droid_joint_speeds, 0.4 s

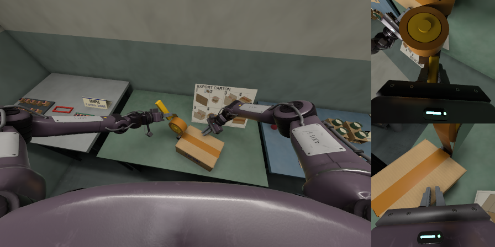R joints 71 21 -126 48 -28 50 -154, 512 -110 120, -23 61 -76, 93 36 0, 11. L joints 76 51 -124 93 14 5 115, 565 113 250, 54 -69 -48, 41 71 -57, 22. Torso joints 909. Base. Camera 124 2 846, 54 1 -84, 2 -100 0

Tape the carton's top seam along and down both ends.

[0.30, 0.32, 0.04, 0.57, -0.14, -0.17, 0.04, 0.90, 0.47, 0.40, 0.01, 0.37, -0.44, 0.06, -0.04, 1.00, 0.002, 0.000, 0.000, 0.000]
